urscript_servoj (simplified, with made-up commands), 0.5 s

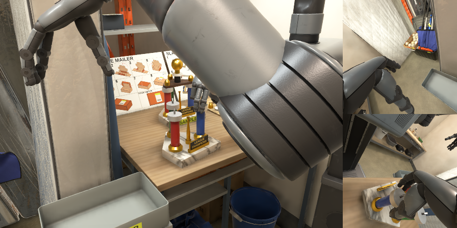R joints 43 74 -33 137 114 -68 -53, 393 -88 167, 14 9 -99, -43 90 2, 63, tips 16 7 124, 27 86 125, 6 86 125, -13 40 66. L joints 100 146 -60 123 -84 101 -132, 291 441 408, 0 -1 -100, -64 -77 1, 96, tips 17 13 122, 29 -106 123, 6 -107 125, -18 -107 121. Torso joints 602. Base. Camera -139 667 509, 62 -69 -38, -75 -66 -3
right: servoj([0.7585, 1.2991, -0.5839, 2.3870, 1.9852, -1.1946, -0.9176])
right: rq_move(87)
right: set_thumb([0.016, 0.007, 0.124])
right: set_index([0.027, 0.086, 0.125])
right: set_middle([0.006, 0.086, 0.125])
right: set_ring([-0.013, 0.040, 0.066])
left: servoj([1.7446, 2.5525, -1.0484, 2.1503, -1.4589, 1.7590, -2.3100])
left: rq_move(0)
left: set_thumb([0.017, 0.013, 0.122])
left: set_index([0.029, -0.106, 0.123])
left: set_middle([0.006, -0.107, 0.125])
left: set_ring([-0.018, -0.107, 0.121])
set_torso([0.602])
set_base([0.000, 0.000, 0.0000])

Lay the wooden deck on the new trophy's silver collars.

right: servoj([0.8490, 1.3038, -0.4817, 2.3581, 2.1142, -1.2821, -0.8571])
right: set_thumb([0.016, 0.006, 0.124])
right: set_index([0.027, 0.087, 0.125])
right: set_ring([-0.013, 0.040, 0.067])
left: servoj([1.7442, 2.5516, -1.0479, 2.1502, -1.4591, 1.7593, -2.3092])
set_base([0.000, 0.000, -0.0001])
